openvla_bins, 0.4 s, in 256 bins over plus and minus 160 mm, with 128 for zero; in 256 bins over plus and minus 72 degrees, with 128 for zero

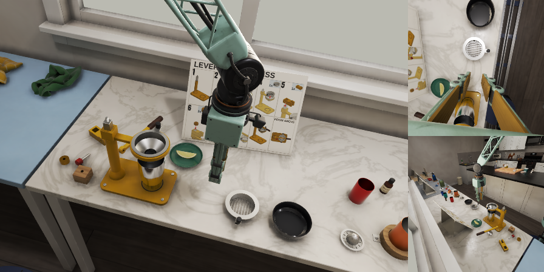R 38 94 886, -10 70 71, -26 67 -69, 36. Base. Camera 879, 8 -70 -71

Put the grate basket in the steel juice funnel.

171 188 134 128 128 128 52 128 128 128
